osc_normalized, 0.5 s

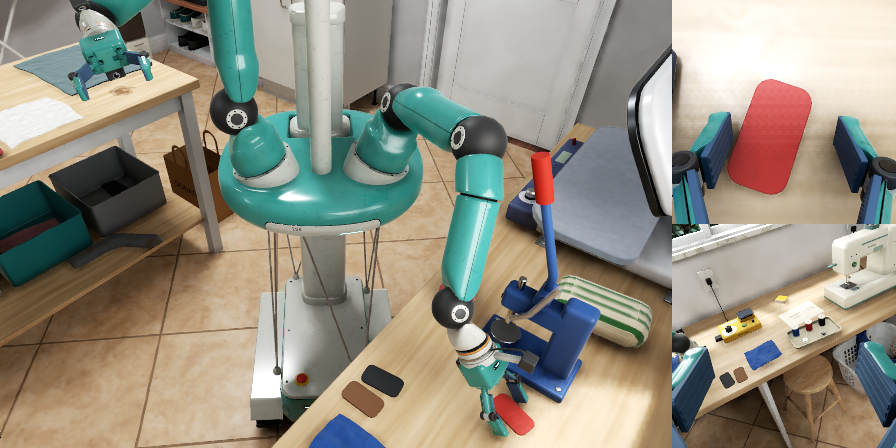R 312 -341 498, 91 39 -17, 36 -92 -15, 96. L 659 328 14, 43 47 -77, 74 -67 0, 72. Camera 1116 -3 858, -76 3 -64, 4 100 0

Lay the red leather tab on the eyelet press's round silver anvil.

[0.000, 0.000, 0.000, 0.000, 0.000, 0.000, -1.00, -0.125, -0.006, 0.013, 0.004, -0.012, -0.311, -0.29]
